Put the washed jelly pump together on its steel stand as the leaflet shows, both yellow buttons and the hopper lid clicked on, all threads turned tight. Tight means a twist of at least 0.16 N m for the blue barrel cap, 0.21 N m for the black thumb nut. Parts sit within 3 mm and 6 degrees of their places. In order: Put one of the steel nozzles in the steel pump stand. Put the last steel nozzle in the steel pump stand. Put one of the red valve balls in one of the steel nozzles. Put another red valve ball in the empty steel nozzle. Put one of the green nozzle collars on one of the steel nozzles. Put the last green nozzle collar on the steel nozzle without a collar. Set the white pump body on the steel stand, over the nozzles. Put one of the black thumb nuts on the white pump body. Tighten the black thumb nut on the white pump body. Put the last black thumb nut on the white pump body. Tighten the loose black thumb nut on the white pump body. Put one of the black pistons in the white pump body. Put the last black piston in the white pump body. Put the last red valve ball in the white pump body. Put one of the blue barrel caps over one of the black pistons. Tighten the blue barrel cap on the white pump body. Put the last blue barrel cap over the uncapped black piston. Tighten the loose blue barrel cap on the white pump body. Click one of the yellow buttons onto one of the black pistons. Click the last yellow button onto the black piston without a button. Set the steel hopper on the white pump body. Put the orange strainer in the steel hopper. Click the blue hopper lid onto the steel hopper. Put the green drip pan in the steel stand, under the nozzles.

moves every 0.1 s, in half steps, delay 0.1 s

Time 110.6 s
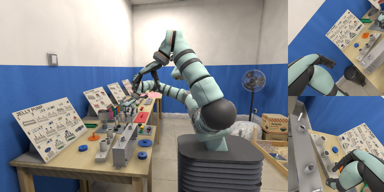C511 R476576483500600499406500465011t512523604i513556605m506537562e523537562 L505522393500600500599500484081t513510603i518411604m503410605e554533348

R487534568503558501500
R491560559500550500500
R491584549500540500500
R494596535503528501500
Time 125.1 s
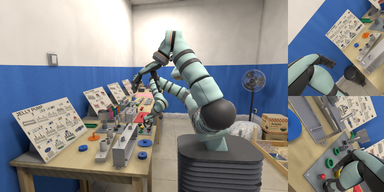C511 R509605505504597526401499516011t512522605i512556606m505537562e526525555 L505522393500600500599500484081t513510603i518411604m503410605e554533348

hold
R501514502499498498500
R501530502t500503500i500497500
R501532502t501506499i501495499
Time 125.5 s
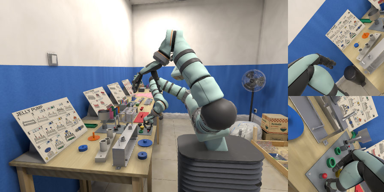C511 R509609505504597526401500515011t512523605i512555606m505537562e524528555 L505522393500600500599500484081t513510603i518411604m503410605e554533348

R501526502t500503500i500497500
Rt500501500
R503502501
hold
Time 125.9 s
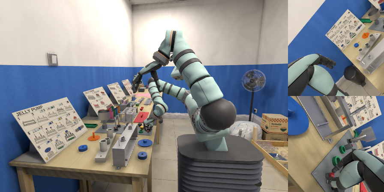C511 R509612505504597526401500515006t513526605i513553606m505537562e523530554 L505522393500600500599500484081t513510603i518411604m503410605e554533348

Rt500505500i501494500
hold
Rt500506500i501493500
Rt501504498i501495498
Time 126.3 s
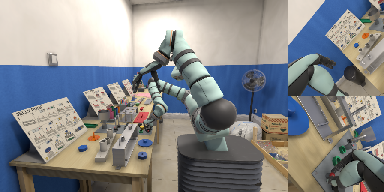C511 R508613505504597525401500515003t513528605i513550607m505537562e523530554 L505522393500600500599500484081t513510603i518411604m503410605e554533348

Rt501508497i501491496m500500498
Rm500500497
hold
R501496502i501493498m500500497
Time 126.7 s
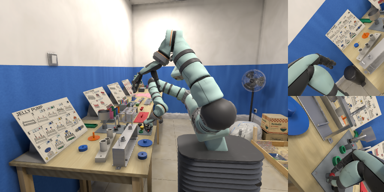C511 R508613505504597525401500515002t513528605i513549605m505537560e523530554 L505522393500600500599500484081t513510603i518411604m503410605e554533348

R501494502
R503492501
Rm500500497
hold
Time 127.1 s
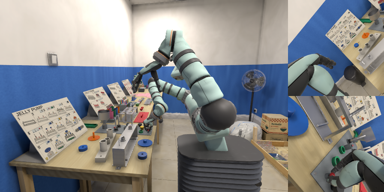C511 R508612505504597525401500515002t513528605i513549606m506537557e523530554 L505522393500600500599500484081t513510603i518411604m503410605e554533348

hold
Rm500500498e497514509
Re494532516
Re493536519
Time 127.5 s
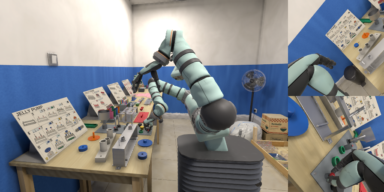C511 R508612505504597525401500515002t513528604i513549606m506537555e523531554 L505522393500600500599500484081t513510603i518411604m503410605e554533348

R501482502
R499458496500498500500
R491436475500492500500
R479426449500486500500
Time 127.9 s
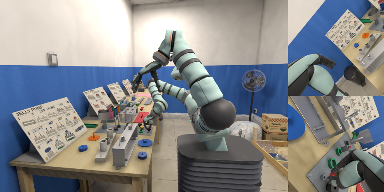C511 R507604503504597525401500513002t513528604i513549606m506537554e524529556 L505522394500600500599500484081t513510603i518411604m503410605e554533348

R466428422498478501500
R454436401497472499500
R447446389497470499500
R445458383498468501500
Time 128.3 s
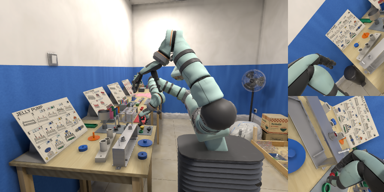C511 R497590482500597525400501494002t513528604i513549606m506537554e522526545 L505522393500600500599500484081t513510603i518411604m503410605e554533348

R447466382497466502500e472542428
R447470382497466502500e473552427
R446476385498466504500
R447480386499466503500
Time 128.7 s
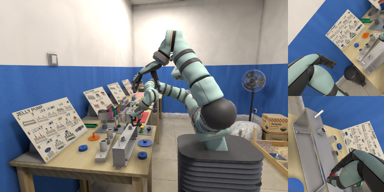C511 R485584456494597524405502469002t513528604i513549606m506537554e517535527 L505522393500600500599500484081t513510603i518411604m503410605e554533348

R449486392499470503500
R454492401498472504500
R466504426498478504500
R479518457498486504500
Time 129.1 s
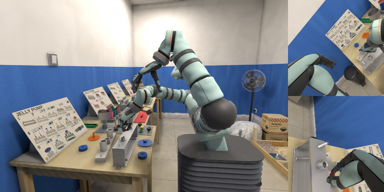C511 R475582435489597523413502451002t513528604i513549606m506537554e518542509 L505522393500600500599500484081t513510603i518411604m503410605e554533348

R492518481498492504500e498536482
R499508496e497524495
hold
hold
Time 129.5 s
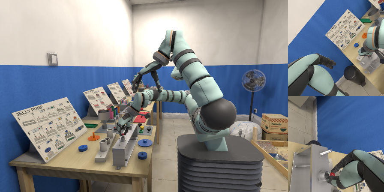C511 R473585432487597522415501448002t513528604i513549606m506537554e518546507 L505522394500600500599500484081t513510603i518411604m503410605e554533348

R504506502
R504514502
hold
R501500502
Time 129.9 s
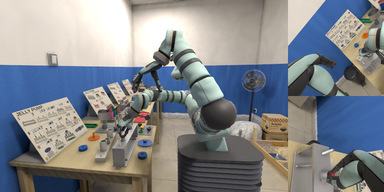C511 R473587432487597522415500448002t513528604i513549606m506537554e518547507 L505522393500600500599500484081t513510603i518411604m503410605e554533348

hold
hold
Rt500505498i501494498
Rt500502500i500498500
Rt500499500i500501500
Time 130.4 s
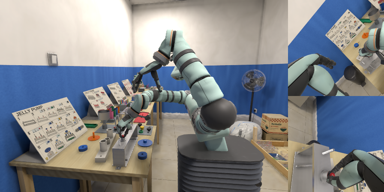C511 R473587432487597522415500448003t513527605i513549606m506537554e518548507 L505522393500600500599500484081t513510603i518411604m503410605e554533348

Ri500502500
Rt501499500i500503500
Rt500498500i499503500
Rt500496500i499507500m500500501
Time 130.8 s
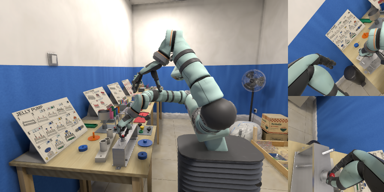C511 R473587432487597522415500448006t513526605i513551606m506537554e518548507 L505522393500600500599500484081t513510603i518411604m503410605e554533348

Ri499507500m500500502
Rt500499500i500504500m500499506
R504496502
Ri500499500m500501503
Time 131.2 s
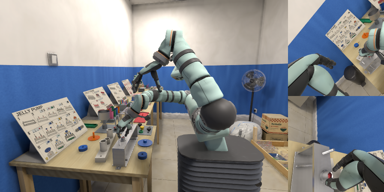C511 R473588432487597522415500448011t513523605i513557606m506536559e518548507 L505522393500600500599500484081t513510603i518411604m503410605e554533348

Rm500500502
hold
Rm500500502
hold
R504492502
R503472505
R503452515t500498500i500501500
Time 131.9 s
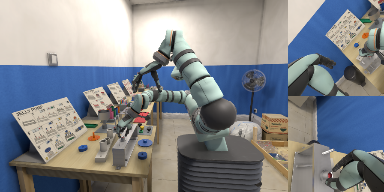C511 R473586432487597522415500448011t513523605i513556606m506537562e518546507 L505522393500600500599500484081t513510603i518411604m503410605e554533348

R505448552496498498500t500492500i500507500
R507452591494494494500t500489500i500510500
R507468617491492494500
R508484629490492492500
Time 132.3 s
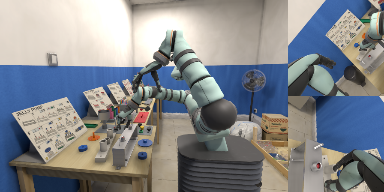C511 R474576445488598518416500445022t513515605i513564606m506537562e515543527 L505522393500600500599500484081t513510603i518411604m503410605e554533348

R508494633491492489500
R510500632492492491500
R510508629492492491500
R509516628492494491500
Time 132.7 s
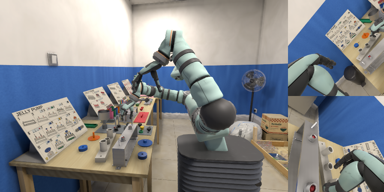C511 R475576473492599510420500440027t513512605i512566606m506537562e518549557 L505522393500600500599500484081t513510603i518411604m503410605e554533348

R509530623492494491500
R508542614493494493500
R506560601493494493500
R506576587494494494500
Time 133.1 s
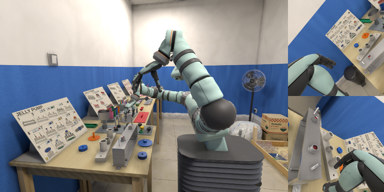C511 R477584498497600503423499436027t513512605i512566606m506537562e530560578 L505522394500600500599500484081t513510603i518411604m503410605e554533348

R506588563497496495500
R503590541498498497500
R504576521
R503556508
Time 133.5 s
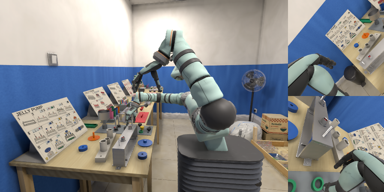C511 R477603510500600500425500434027t513512605i512566606m506537562e537572586 L505522394500600500599500484081t513510603i518411604m503410605e554533348

R504530502
R503508501
hold
hold
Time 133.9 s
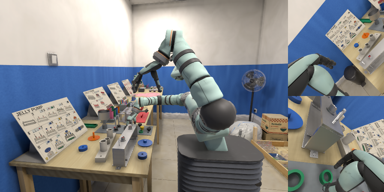C511 R478609511500600500425500434027t513512605i512566606m506537562e538574586 L505522394500600500599500484081t513510603i518411604m503410605e554533348

R503508501
R503518501t500503500i500497500
R500520500t500506499i500496499
R500516500t500503500i500497500
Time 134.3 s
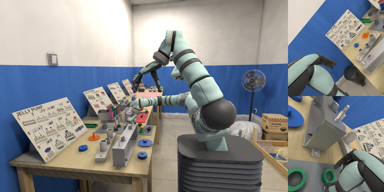C511 R477613511500600500425500434023t513515605i512564605m506537562e538576586 L505522394500600500599500484081t513510603i518411604m503410605e554533348

R503508501t500501500
hold
hold
Rt500503500i500496500
Rt500505500i500494500
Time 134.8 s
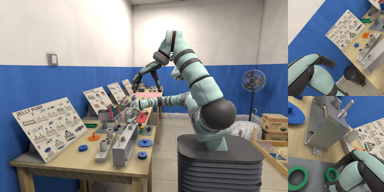C511 R478614511500600500425500434022t513516605i512563606m506537562e538577586 L505522394500600500599500484081t513510603i518411604m503410605e554533348

R501498502t500505500i500494500
Rt500501499i500497499
Rt500505499i501494499
Rt501509498i502491498m500500497
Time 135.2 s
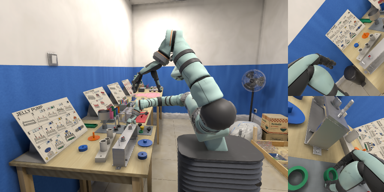C511 R477614511500600500425500434018t513517604i512559605m506537562e538577586 L505522394500600500599500484081t513510603i518411604m503410605e554533348

hold
Rt501509498i501491498
Rm500500497
hold
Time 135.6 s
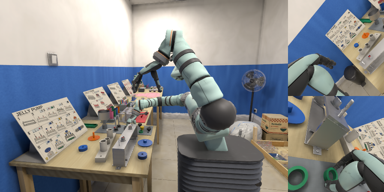C511 R477614511500600500425500434017t513519604i513559605m506537558e538577586 L505522394500600500599500484081t513510603i518411604m503410605e554533348

Rm500500497
R503492501
R503474501m500500498
R502452499
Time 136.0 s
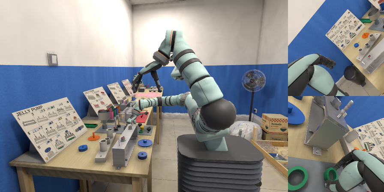C511 R477612511500600500424500434017t513519604i513559605m506537555e538576586 L505522394500600500599500484081t513510603i518411604m503410605e554533348

R503426493m500500498
R503402486
R504388469
R503384450m500501499
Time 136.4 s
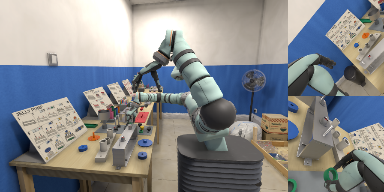C511 R478593507500600500425500434017t513519604i513559605m506537554e534564583 L505522394500600500599500484081t513510603i518411604m503410605e554533348

R504396426
R505414406
R505438391
R507466386
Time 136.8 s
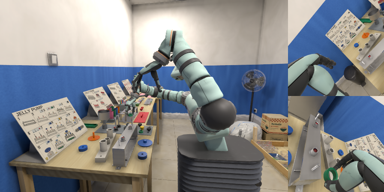C511 R478574487500600500424500434017t513519604i513559605m506538553e523551568 L505522393500600500599500484081t513510603i518411604m503410605e554533348

R506508403
R505544430
R503554465e485544474
R503548491
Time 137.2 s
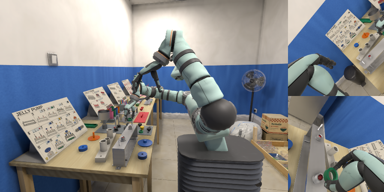C511 R479580471500600501424501434017t513519604i513559605m506538553e518550557 L505522393500600500599500484081t513510603i518411604m503410605e554533348

R503526501
hold
R503498501
hold
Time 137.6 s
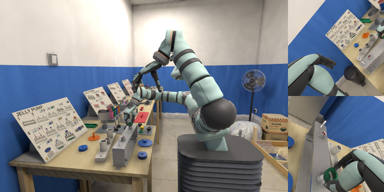C511 R479585471500600500424500434017t513519604i513558605m506538553e517556556 L505522393500600500599500484081t513510603i518411604m503410605e554533348

R503498501501500497500
R500502500508500490500
R498504497516500485500
R499506496512500490500
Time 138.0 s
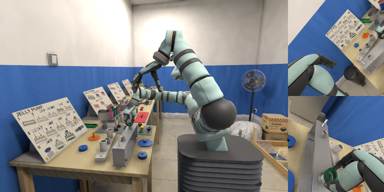C511 R479586470507600506425509435017t513519604i513559605m506538553e516553552 L505522394500600500599500484081t513510603i518411604m503410605e554533348

R502504499
R505502504500500500500
R507500507
R507500507494500506500
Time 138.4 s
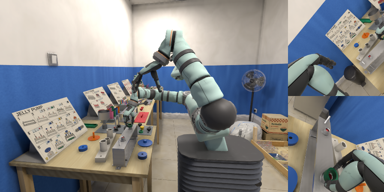C511 R479587470508599508425511435017t513519604i513559605m506538553e516553552 L505522394500600500599500484081t513510603i518411604m503410605e554533348

R505502504490500511500
R505504504489500512500
R505504504489500512500
R504506502491500508500
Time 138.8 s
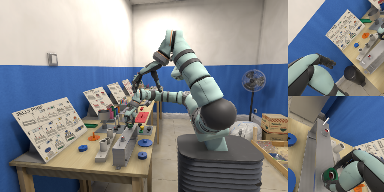C511 R479588471499600500425500434017t513519604i513559605m506538553e517558556 L505522393500600500599500484081t513510603i518411604m503410605e554533348

R503508501
R501506502
R501504502
hold
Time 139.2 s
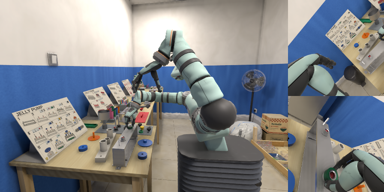C511 R479590471498600499425498434017t513519604i513559605m506538553e518560557 L505522393500600500599500484081t513510603i518411604m503410605e554533348

R503498501
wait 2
Rt500506499i501493498
Rt500502500i500498500
Rt500499500i500501500
Rt500499500i500501500
Rt500498500i500502500
Rt500498500i500502500
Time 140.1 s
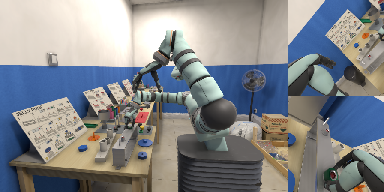C511 R479590471498600499425498434021t513516604i513561606m506538553e518560557 L505522393500600500599500484081t513510603i518411604m503410605e554533348

Rt500495500i500506500m500500501
Rt500497500i500505500m500499505
Rm500500505
Rm500500505
Rm499500505
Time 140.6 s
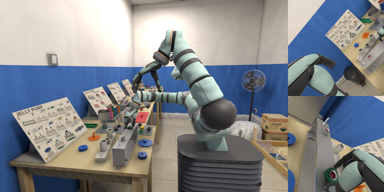C511 R479590471498600499425498434026t513513604i513566606m506537558e518560557 L505522393500600500599500484081t513510603i518411604m503410605e554533348

hold
hold
R504474502m500500501
R505452508t500499500
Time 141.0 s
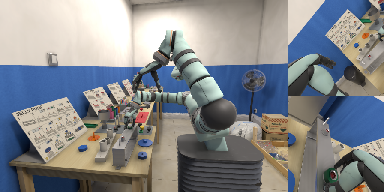C511 R479589471498600498425498434026t513513604i513566606m505537562e518559557 L505522393500600500599500484081t513510603i518411604m503410605e554533348

R516442535
R531442566502500499500
R541460592
R546484606
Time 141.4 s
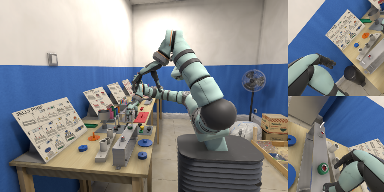C511 R485578483498600499425498434027t513512604i513566606m505537562e524552569 L505522393500600500599500484081t513510603i518411604m503410605e554533348

R545514605501498497500
R542540594502498496500
R535564575502500496500
R526584557e547556546
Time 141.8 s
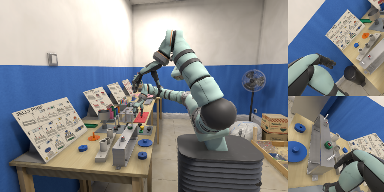C511 R493586503499600499425499434027t513512604i513566606m505537562e537557587 L505522394500600500599500484081t513510603i518411604m503410605e554533348

R517592537e533564529
R510590520
R507572510502500499500
R505554504
